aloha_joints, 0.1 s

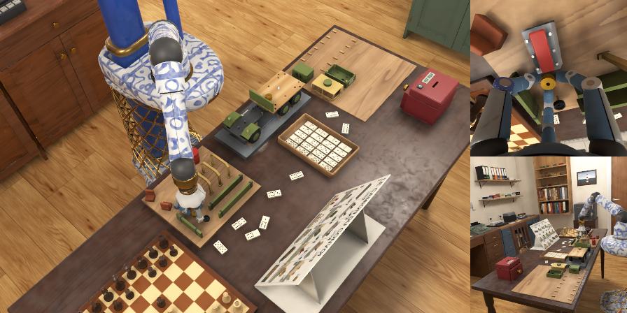R joints 37 54 -4 84 6 42 -82, 475 -340 31, 0 1 -100, 78 63 1, 30, tips 0 -23 147, 20 11 146, -20 11 146. Torso joints 529. Base. Camera 1156 -804 1398, -42 42 -80, 76 65 -6
[0.641, 0.941, -0.075, 1.467, 0.102, 0.740, -1.437, 0.21, 0.000, -0.023, 0.147, 0.020, 0.011, 0.146, -0.020, 0.011, 0.146, 0.529, 0.000, 0.000, 0.000]

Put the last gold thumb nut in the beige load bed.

[0.641, 0.939, -0.075, 1.469, 0.102, 0.738, -1.437, 0.19, 0.000, -0.020, 0.147, 0.018, 0.010, 0.146, -0.018, 0.010, 0.146, 0.529, 0.000, 0.000, 0.000]
